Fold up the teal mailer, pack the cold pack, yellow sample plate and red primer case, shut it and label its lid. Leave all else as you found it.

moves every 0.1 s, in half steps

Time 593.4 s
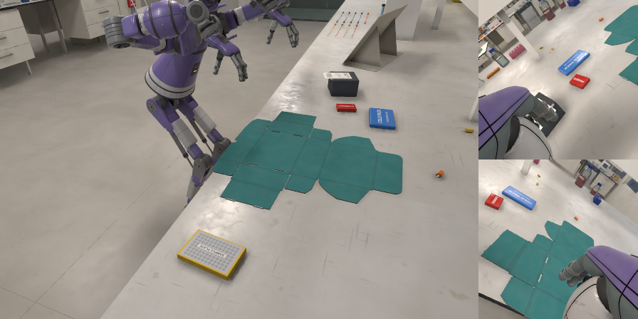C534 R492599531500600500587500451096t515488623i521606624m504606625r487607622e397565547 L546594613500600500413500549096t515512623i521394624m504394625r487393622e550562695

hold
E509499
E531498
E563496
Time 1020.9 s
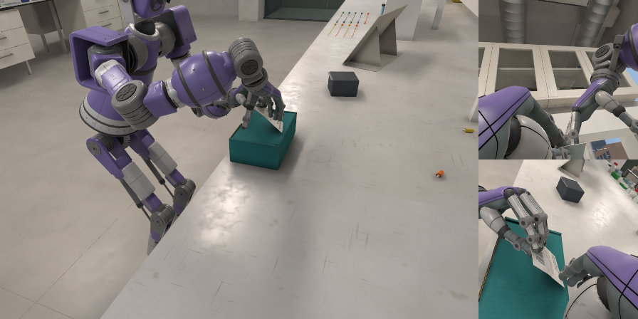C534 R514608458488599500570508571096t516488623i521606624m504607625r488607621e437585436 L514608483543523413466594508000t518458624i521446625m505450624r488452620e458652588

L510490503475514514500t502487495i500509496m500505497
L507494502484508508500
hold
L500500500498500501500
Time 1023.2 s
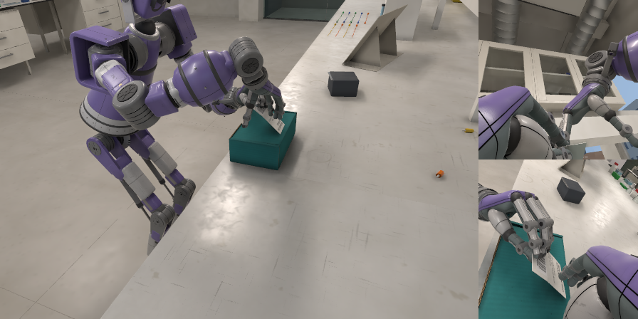C534 R514608461488599500570509571096t516488623i521606624m504607625r488607621e437585436 L514608483532525408471595515000t519458624i521446625m505451624r488452620e466649594

L489516504510506492500
L485518506504504499500
L487522505502502506500
L489520504504500509500
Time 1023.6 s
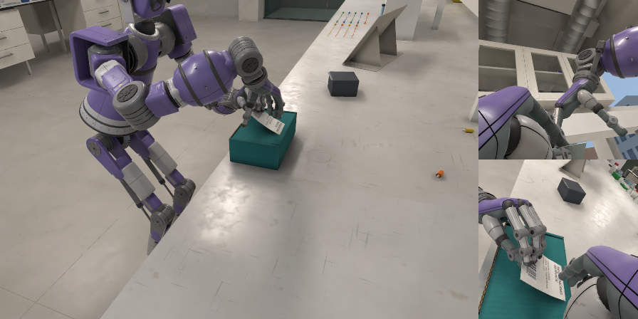C534 R514608462488599500570508571096t516488623i521606624m504607625r488607621e437585436 L511613484530528409471594520000t519458624i521446625m505451624r488452620e467648598

L494514502
L498506501
hold
hold
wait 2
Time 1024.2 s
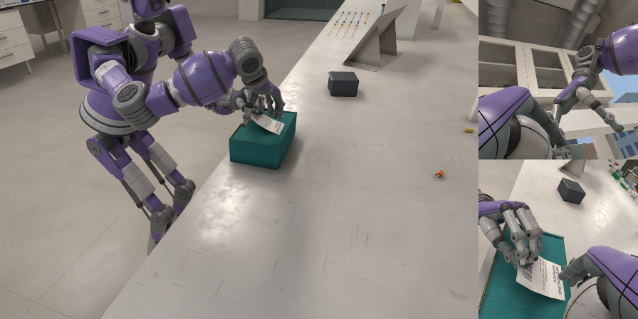C534 R514608462488599500570508571096t516488623i521606624m504607625r488607621e437585436 L510614484529529409470593520000t519458624i521446625m505451624r488452620e467648599

hold
hold
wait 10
R504518516 L498504501501500504500
R507536529 L498508501502500506500
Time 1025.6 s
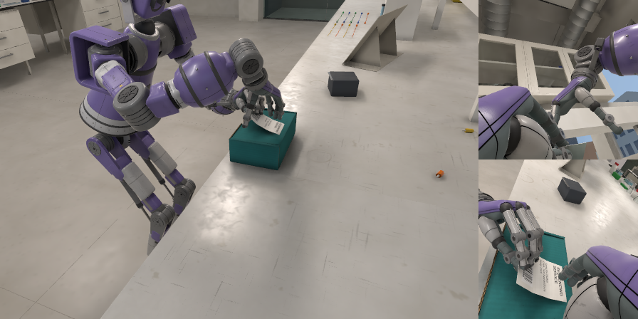C534 R514611464488599500570508571096t516488623i521606624m504607625r488607621e437586436 L510615484529531409468592521000t519458624i521446625m505451624r488452620e467648599

R510546535 L498510501503500507500
R508542531 L498510501503500507500
R504536520 L498510501503500507500
R502526506 L498510501503500507500
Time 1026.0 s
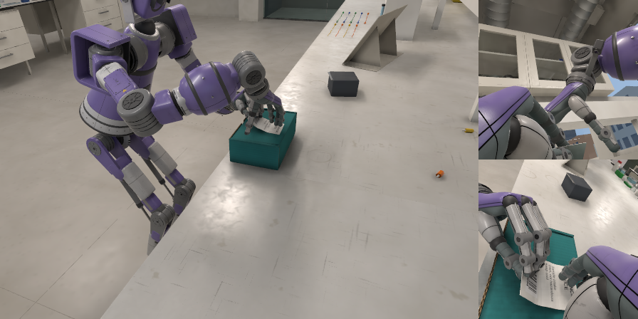C534 R516619469488599500570509571096t516488623i521606624m504607625r488607621e438591438 L510617485527534410463590523000t519458624i521446625m505451624r488452620e467648600

R500522500 L500510500504500509500e512492508
R500520500 L500510500504500511500e516490509
R500514500 L502508499e510494504
L500504500501500504500
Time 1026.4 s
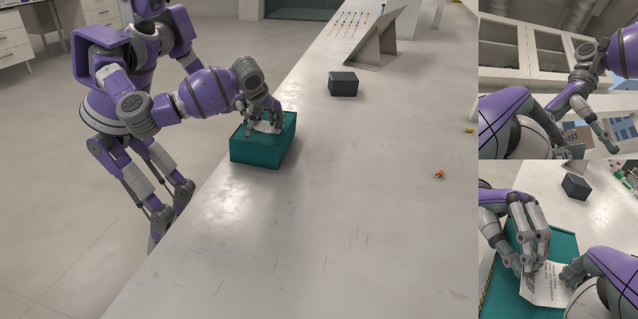C534 R516621470489599501570507571096t516488623i521606624m504606625r488607621e437593438 L510619485525537411458587525000t519458624i521446625m505451624r488452620e469646602

hold
L502500499
hold
hold
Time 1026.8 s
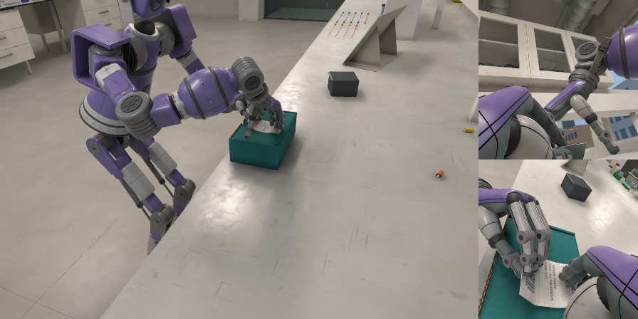C534 R516621470490599501570506571096t516488623i521606624m504606625r488607621e437593437 L510619485525538411457587525000t519458624i521446625m505451624r488452620e470646602

hold
hold
hold
Lt500486495i499508497
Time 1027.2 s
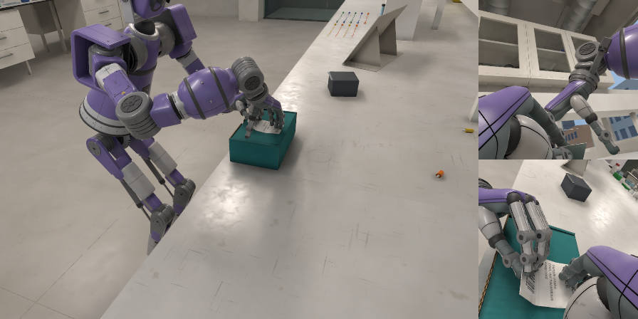C534 R516621470490599501570506571096t516488623i521606624m504606625r488607621e437593437 L510619485525538411457587525000t519458624i521446625m505451624r488452620e470646602

hold
hold
Rm499501501
hold
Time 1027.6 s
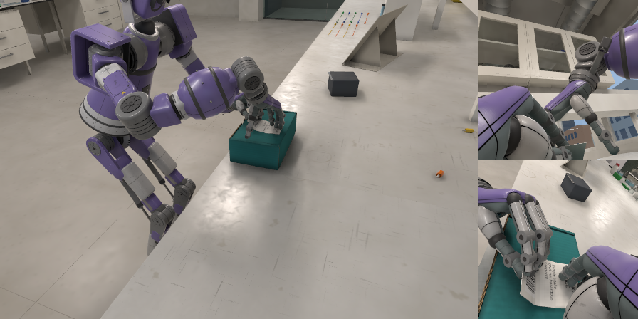C534 R516621470490599501570506571096t516488623i521606624m504606625r488607621e437593437 L510619485525538411457587525000t519458624i521446625m505451624r488452620e470646602

hold
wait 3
Lt500490496i499507498m500504498
Lt500497499i500502499m500501499
Lt500501500i500499500m500499500
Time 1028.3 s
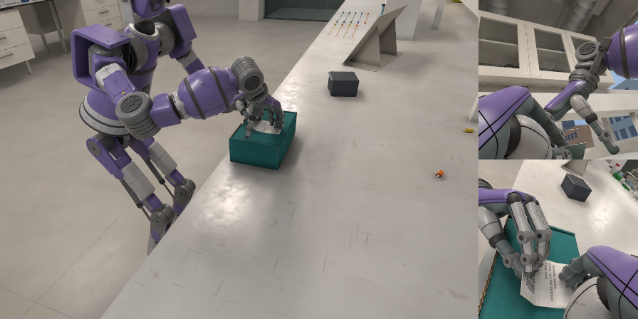C534 R516621470490599501570506571096t516488623i521606624m504606625r488607621e437593437 L510619485525538411457587525000t519458624i521446626m504450624r488452620e470646602

Lt500501500m500498500r500498500
Lt500502500i500498500m500498500r500497500
Lt500503500i500497500m500497500r500496500
Lt499507500i500494500m500493500r500492500
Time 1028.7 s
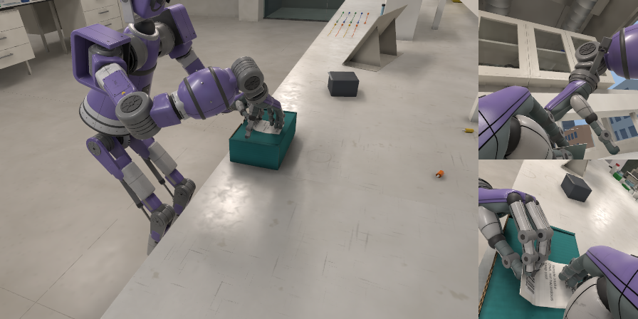C534 R516621470490599501570506571096t516488623i521606624m504606625r488607621e437593437 L510619485525538411457587525000t519460624i521444625m504448624r488450620e470646602

Lt498510500i500494500m500491501r500490501
Lt496510500m500492501r500490501
Lt495508500
Rm499501501
